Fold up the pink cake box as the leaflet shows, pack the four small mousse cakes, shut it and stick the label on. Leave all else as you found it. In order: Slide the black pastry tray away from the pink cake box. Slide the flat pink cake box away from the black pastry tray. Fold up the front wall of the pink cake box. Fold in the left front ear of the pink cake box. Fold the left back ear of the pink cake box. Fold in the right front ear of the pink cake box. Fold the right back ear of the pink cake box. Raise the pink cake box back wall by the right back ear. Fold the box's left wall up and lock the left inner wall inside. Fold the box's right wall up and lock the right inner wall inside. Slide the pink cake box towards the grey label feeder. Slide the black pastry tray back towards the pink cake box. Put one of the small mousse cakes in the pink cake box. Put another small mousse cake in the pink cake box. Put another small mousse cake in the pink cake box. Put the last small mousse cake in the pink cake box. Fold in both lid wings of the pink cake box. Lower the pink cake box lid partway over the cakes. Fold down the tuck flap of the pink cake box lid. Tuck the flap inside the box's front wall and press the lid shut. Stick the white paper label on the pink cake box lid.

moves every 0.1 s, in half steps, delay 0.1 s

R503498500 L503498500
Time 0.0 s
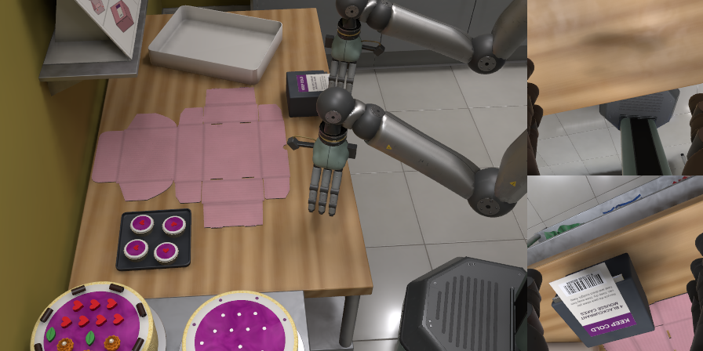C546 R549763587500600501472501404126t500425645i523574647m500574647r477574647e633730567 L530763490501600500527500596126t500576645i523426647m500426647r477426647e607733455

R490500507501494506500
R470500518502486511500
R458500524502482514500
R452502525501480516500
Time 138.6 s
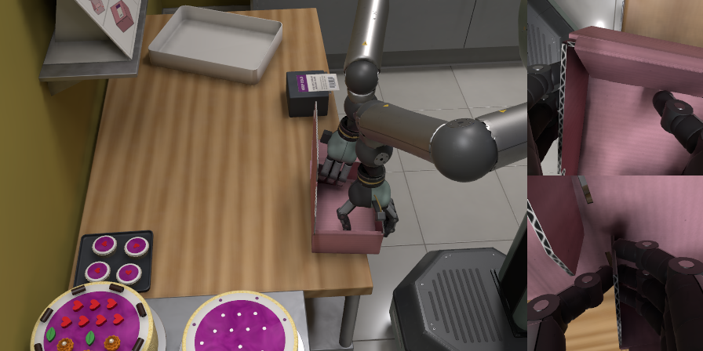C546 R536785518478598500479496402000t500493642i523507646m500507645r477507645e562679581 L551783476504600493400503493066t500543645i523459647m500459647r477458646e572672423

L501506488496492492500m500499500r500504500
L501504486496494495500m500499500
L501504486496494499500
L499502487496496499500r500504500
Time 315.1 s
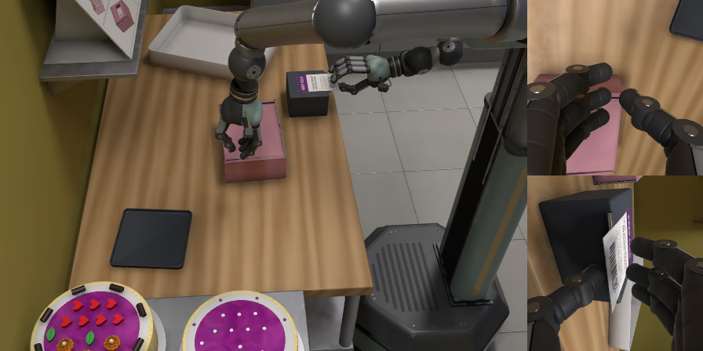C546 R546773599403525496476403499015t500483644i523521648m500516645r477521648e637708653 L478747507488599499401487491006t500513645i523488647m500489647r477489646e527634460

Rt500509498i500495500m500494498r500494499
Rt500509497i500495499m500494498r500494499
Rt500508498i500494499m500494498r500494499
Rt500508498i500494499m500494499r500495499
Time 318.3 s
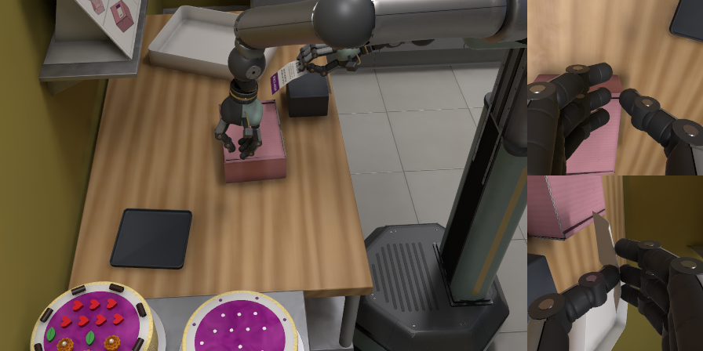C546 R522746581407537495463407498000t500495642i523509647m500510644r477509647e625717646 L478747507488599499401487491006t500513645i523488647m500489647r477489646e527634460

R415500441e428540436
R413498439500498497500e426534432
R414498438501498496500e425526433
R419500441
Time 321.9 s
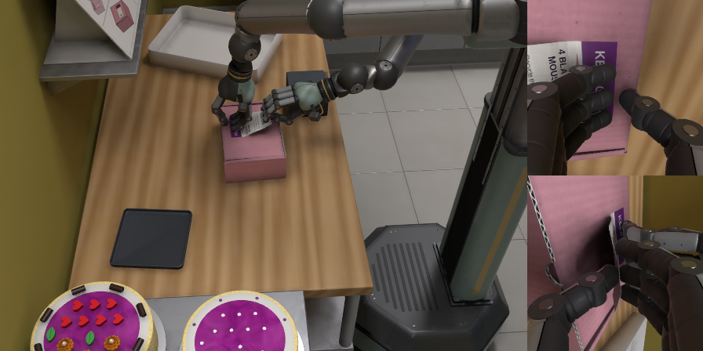C546 R498767556409541490459409497000t500495642i523509647m500510644r477509647e607729623 L472771555480598498402480490004t500513645i523491645m500491645r477491645e529663508

Li500495502m500495502r500495503
Lm500494503
Li500494503r500494503
R500498497 Lm500493503
Li500494503r500494503
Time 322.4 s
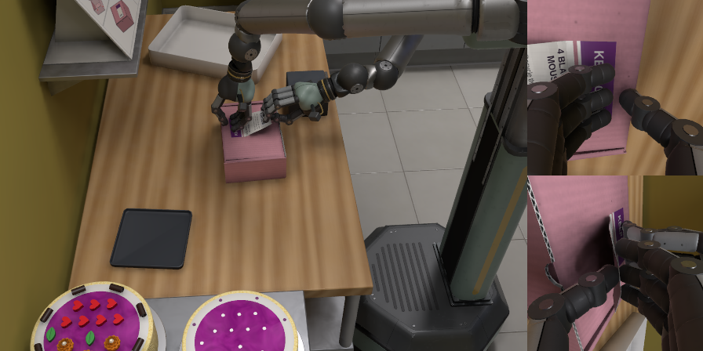C546 R498767556409541490459409497000t500495642i523509647m500510644r477509647e607729623 L472771555480598498402480490004t500513645i523490646m500490646r477490646e528663508

Lr500494503
Rt500492503i500503500m500503500r500503500 Li500494502
Rt500489503 Li500493502m500493502r500493502
Rt500489503i500503499m500503499r500503499
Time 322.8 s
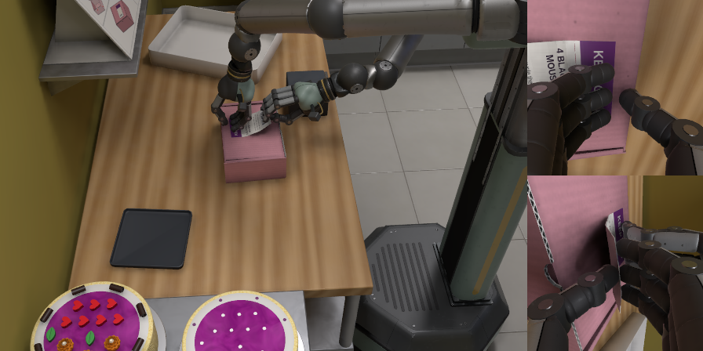C546 R498766556409541490459409497000t500493643i523510647m500510644r477510647e607729623 L471770555480598498403480490005t500513645i523490646m500490646r477490646e528663508

Rt500490502i500503499m500503499r500503499
Rt500496501i500503499m500503499r500503499 Lm500493503r500493503
Rt500501500i500504500m500503499r500504500 Li500493503
Rt500508498i500505500m500504500r500505500 Lm500493503r500493503
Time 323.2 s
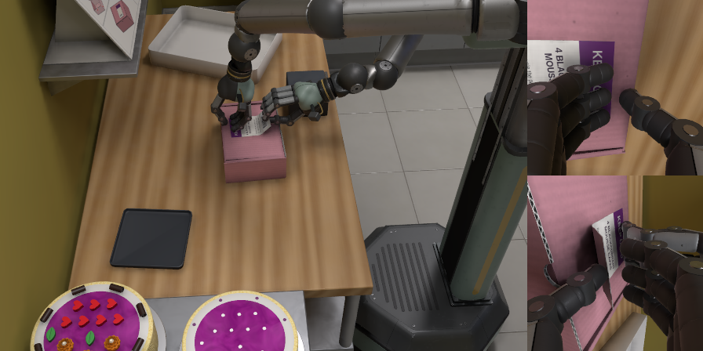C546 R498766556409541490459409497012t500484645i523514646m500514643r477514646e607729623 L471770555480598498403480490006t500513645i523489646m500489646r477489646e529663508

Rt500510497i500505500m500505500r500505500
Rt500510497i500505501m500505501r500505501
R504496498t500511496i500506501m500505501r500506501
Rt500511495i500506500m500505500r500506500
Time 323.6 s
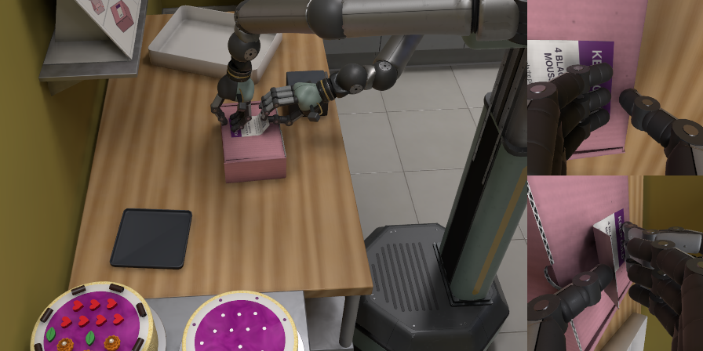C546 R497767556409541490459409497012t500489645i523520646m500519643r477520646e606729623 L471770555480598498403480490006t500513645i523489647m500489647r477489647e528662508

Rt500511495i500505500m500505500r500505500
Ri500505500m500505500r500505500
Rt500508495i500506500m500506500r500506500
Rt500505496i500506500m500506500r500506500 Li500494502
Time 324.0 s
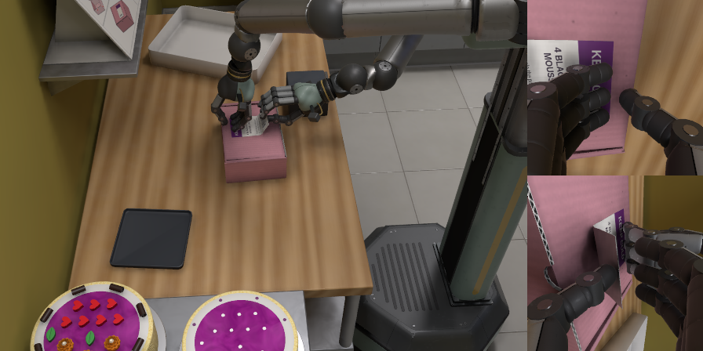C546 R497767556410542491459409496015t500492644i523526646m500525644r477526646e606729622 L471770555480598498402480490006t500513645i523488647m500488647r477489647e528662508

R510494500t500503497m500506500
R517492500t500501498
R520492500t500501498
R522492501t500503498
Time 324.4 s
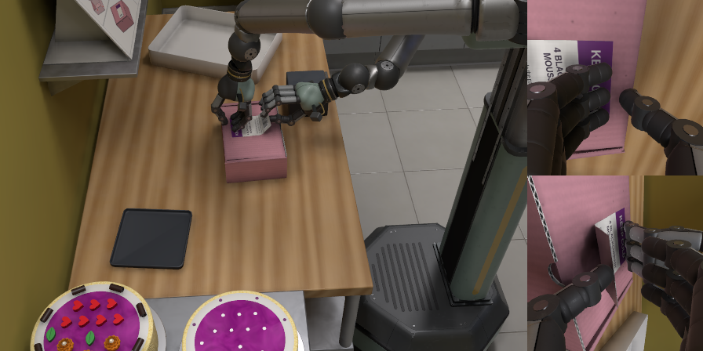C546 R499767556409542491459409497025t500488644i523531646m500531644r477531646e607729623 L472770555481598498402480490007t500513645i523488647m500488647r477488647e528662508

R524490500t500507497 Lr500494502
R530490500501500496500t500510497 Li500496502
R534490500500500493500 Li500498501m500497501
R537488500500498493500t500512495 Li500499501m500499501r500498501
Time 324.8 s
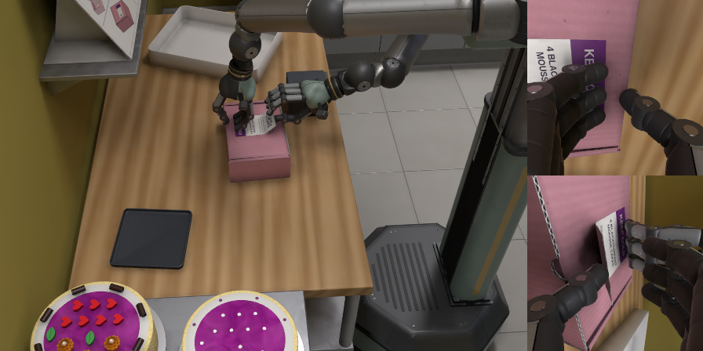C546 R503766557410543491457410497027t500487645i523531646m500531644r477531646e610729624 L472770556481598499402481490010t500513645i523485648m500485648r477485648e528662508

R533490502501500491500t500504499m500500501 Li500500501m500500501r500499501
R526494502501500491500t500497501m500499501 Li500501500r500500501
R517496500t500494502m500498501 Lm500500501r500500501
Rt500495502m500498501 Li500501500r500500501
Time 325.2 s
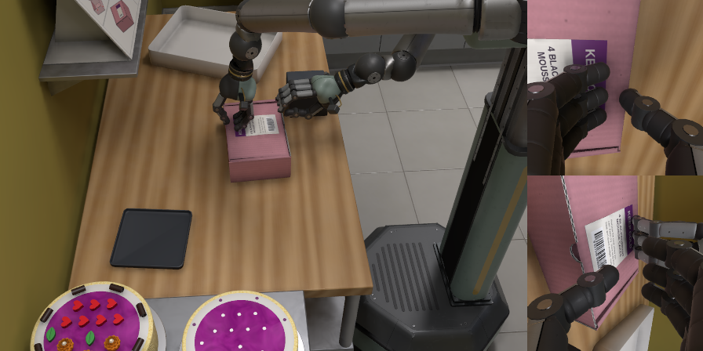C546 R510764557413548490452412496020t500493643i523531646m500531645r477531646e614728625 L473770556481598499402481490009t500513645i523486647m500486647r477486647e529663508

Rm500499501 Lm500501500r500500501
Rm500500501 Li500501500r500500501
Rt500499501m500501501 Li500501500
Rm500501501 Li500501500m500501500r500500501
R498500499 Li500501500
Lr500500501
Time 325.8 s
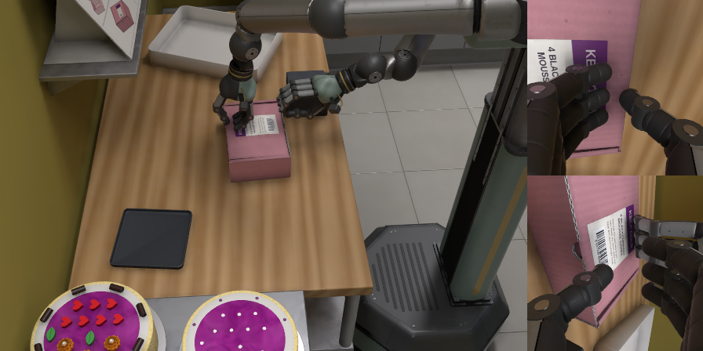C546 R511764557413548490452412496025t500489645i523531646m500531646r477531646e615728625 L473770556481598499402481490007t500513645i523488647m500488647r477488647e529663508

R498500499
hold
hold
R508490530 L499500494
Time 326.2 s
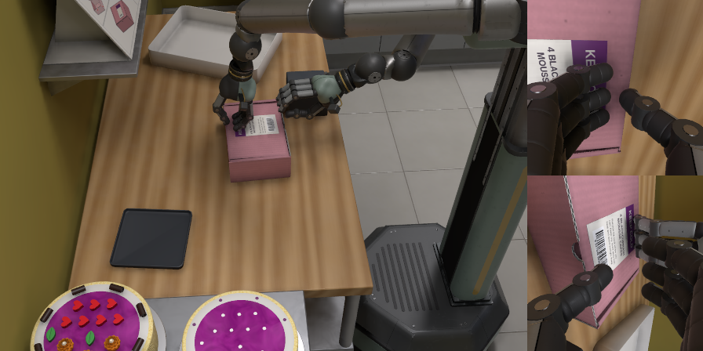C546 R510764557413548490452412496025t500489645i523531646m500531646r477531646e615728625 L473770556481598499402481490006t500513645i523489647m500489647r477489647e528663508

R517480562 L502490497499500502500r500499500
R520474574e512468578 L513486499r500499500
R518472575e506462576 L528486503
R513470574e503458574 L536492501
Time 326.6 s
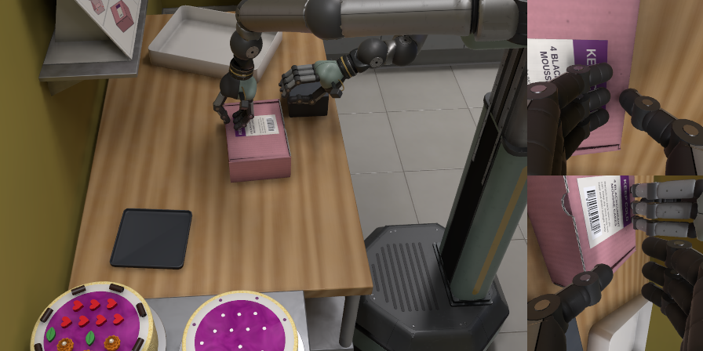C546 R513760570413549490452413496025t500489645i523531646m500531646r477531646e617724637 L474769556481598498402481490007t500513645i523489647m500488647r477488647e528661506

R508470570e499454573 L537498500
R498470570e492450573 L533504499
R493468571500502500500e489444573 L524508500
R492466573e483436574 L514514501
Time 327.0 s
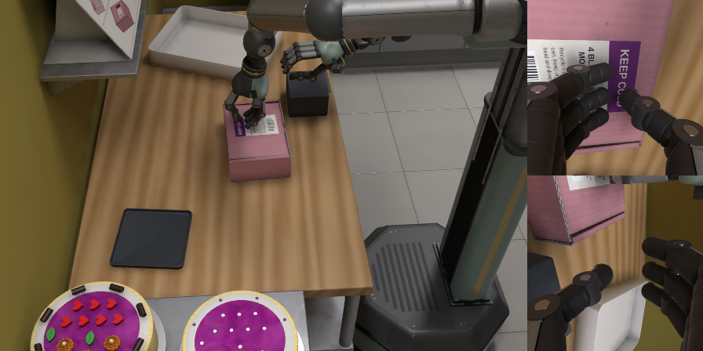C546 R514753586413548490452413496025t500489645i523531646m500531646r477531646e618713654 L481769556480598498402480491007t500513645i523489647m500488647r477488647e526660502

R493470567 L506516499
R498482540 L502512497
R500492510 L502506497
L501496496
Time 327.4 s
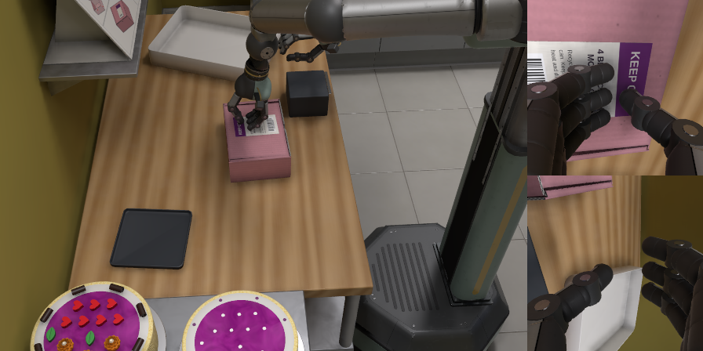C546 R513748598413549490452413496025t500489645i523531646m500531646r477531646e615701667 L482771557480598498402480491005t500513645i523490646m500490646r477490646e527661503

L502486497
L516486499m500499500
L530490502
L536498501
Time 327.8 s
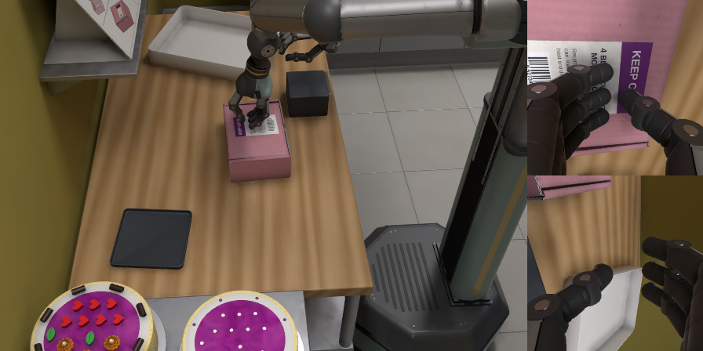C546 R512748597413549491451413496025t500489645i523531646m500531646r477531646e615701667 L484769557481598498402481490006t500513645i523489647m500489647r477488647e526660501

L532504501
L520514500
R501500498 L506518499
L501514498
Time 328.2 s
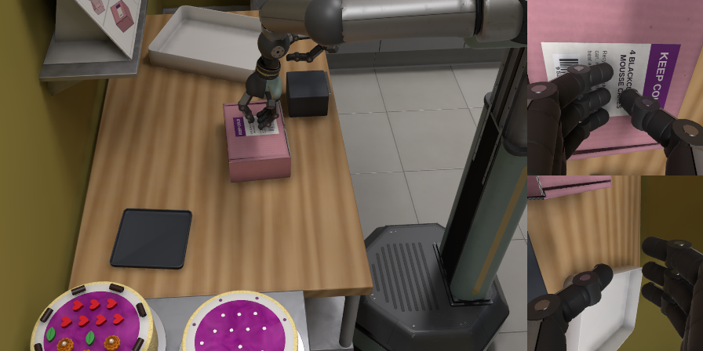C546 R512748597413549491452413496025t500489645i523531646m500531646r477531646e615701667 L489771557481598498402480490006t500513645i523489647m500489646r477489646e526660500

L501508498r500499500
L500496497r500499501
L502486497i500498501r500498501
L516486499
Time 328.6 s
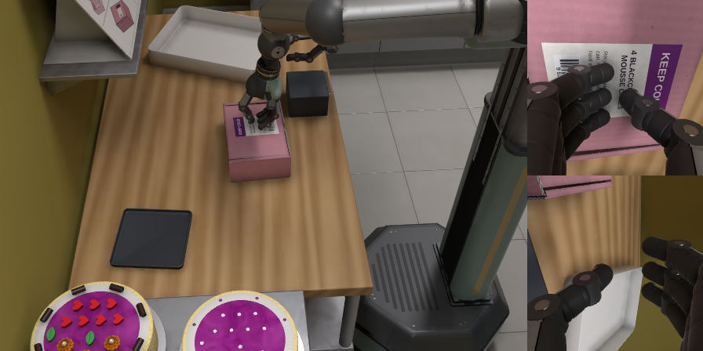C546 R512748597413549491452413496025t500489645i523531646m500531646r477531646e615701667 L489770557481598498402481491006t500513645i523489647m500489646r477489646e526661500

L532492501
L536498501
L532504501
L520514500
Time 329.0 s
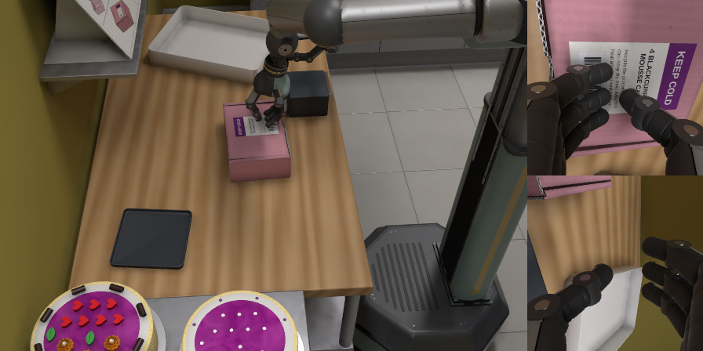C546 R512748597413549491452413496025t500489645i523531646m500531646r477531646e615701667 L495769558481598498402480490006t500513645i523489647m500489646r477488647e526660498

L507520497
L501514498
L501506498r500499501
L500488497
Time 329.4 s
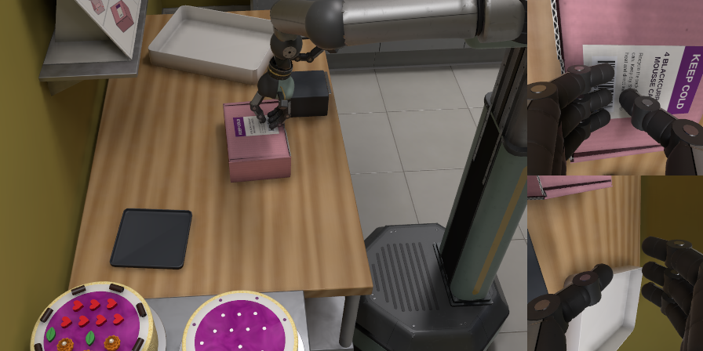C546 R513748597413548491452413496025t500489645i523531646m500531646r477531646e615701667 L496771558481598498402481490005t500513645i523490646m500490646r477490646e526661498

L500472497m500498501
L500474497
L502486497
L504494498
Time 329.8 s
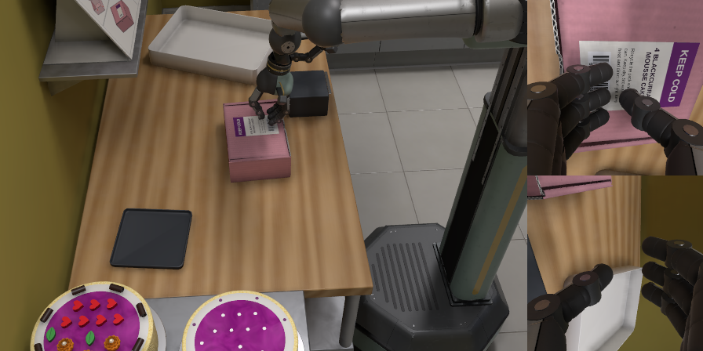C546 R512748597413549491452413496025t500489645i523531646m500531646r477531646e615701667 L496767558481598498402481491006t500513645i523489647m500488647r477489647e525659497

hold
hold
hold
L501500498
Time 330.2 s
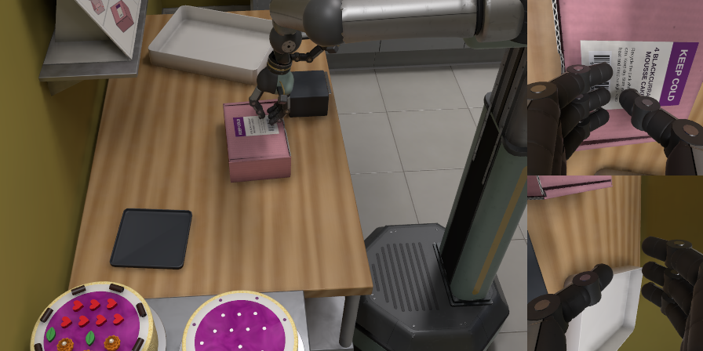C546 R512748597413549491452413496025t500489645i523531646m500531646r477531646e615701667 L496767558481598498402481490007t500513645i523489647m500488647r477488647e525659497

R504498498 L501500498
hold
hold
hold
Rt500486500i500493500m500493500r500493500 L496480478t500504500i500497500m500497500r500497500
